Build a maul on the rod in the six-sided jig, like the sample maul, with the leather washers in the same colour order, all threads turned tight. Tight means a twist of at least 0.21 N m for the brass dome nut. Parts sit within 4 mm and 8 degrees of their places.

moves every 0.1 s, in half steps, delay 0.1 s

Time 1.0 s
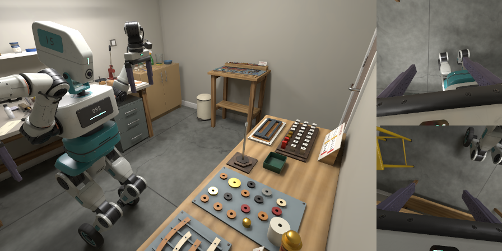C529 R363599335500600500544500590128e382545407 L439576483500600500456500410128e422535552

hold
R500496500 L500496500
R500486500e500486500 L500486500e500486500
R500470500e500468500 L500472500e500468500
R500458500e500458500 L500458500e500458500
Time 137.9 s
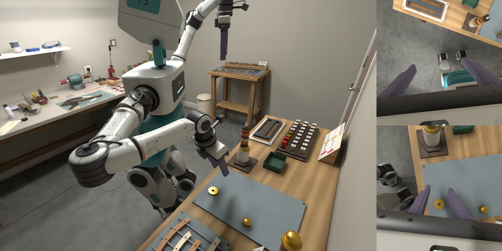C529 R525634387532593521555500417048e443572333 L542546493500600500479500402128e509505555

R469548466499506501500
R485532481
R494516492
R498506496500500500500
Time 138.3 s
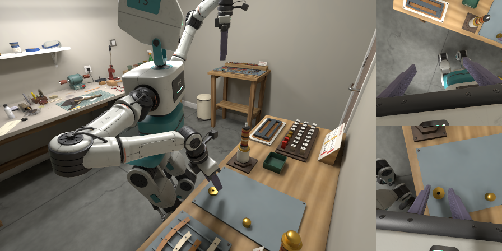C529 R520643381532593519552500415048e433566335 L542546493500600500479500402128e509505555

hold
hold
R500510503
R500522503
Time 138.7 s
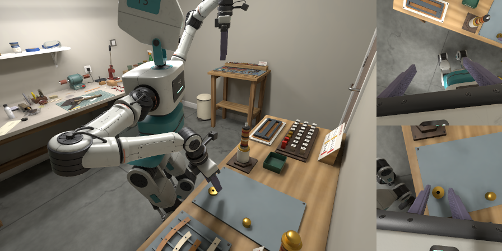C529 R520644381532593519552500415048e432565335 L542546493500600500479500402128e509505555

R500530500
R500530500
R499522501
R500512500
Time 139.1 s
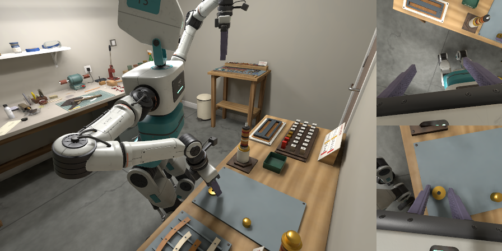C529 R520650381532593519552500415048e434567334 L542546493500600500479500402128e509505555

hold
R500502500
R500500500500500500460
R500500500500500500460
R500500500500500500460
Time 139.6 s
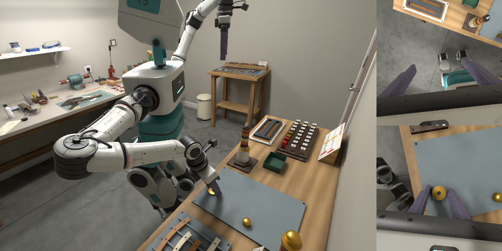C529 R520651381532593519552500415048e434567334 L542546493500600500479500402128e509505555

hold
R500502500500500500465
hold
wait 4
R500486500
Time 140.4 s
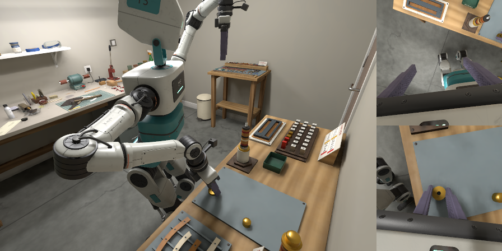C529 R520651381532593519552500415034e434567334 L542546493500600500479500402128e509505555

R501468501
R509440508500498500500
R518420519500496500500
R531416537500492500500
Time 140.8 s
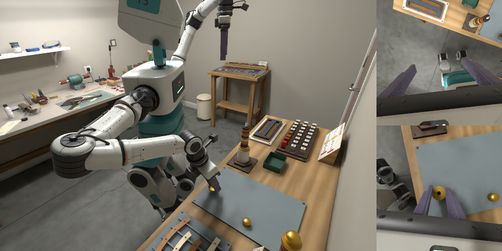C529 R521641382532593520553500415034e434567334 L542546493500600500479500402128e509505555

R543420551500488500500
R550422555500486500500e597538489
R552424556500486500500
R552424556500488500500
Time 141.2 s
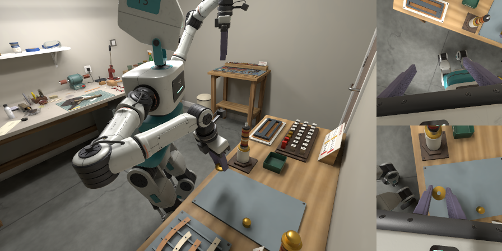C529 R529626391530593522559500419034e449573332 L542546493500600500479500402128e509504555

R550426558501488499500
R550424558501486499500
R550424558500486500500
R552428559500488500500
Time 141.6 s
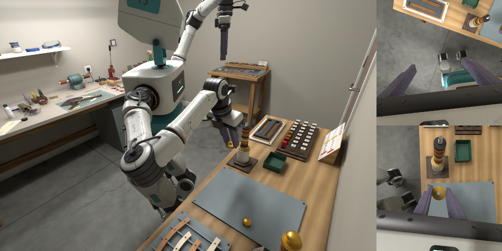C529 R540609404528593525567500426034e474576336 L542546493500600500479500402128e509504555

R553436560501488499500
R556458566501492499500
R559482566
R546496551500498497500
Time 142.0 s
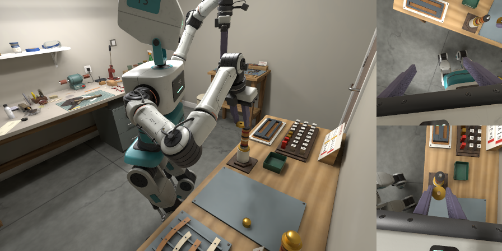C529 R552595417525593528573501432034e496571347 L542546493500600500479500402128e509504555

R528504531
R513512512
R503520503
R500522500
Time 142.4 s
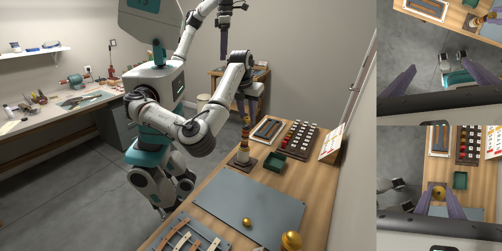C529 R559596425525593527574500432034e504571353 L542546493500600500479500402128e509504555

R500518500
R500510500
hold
hold
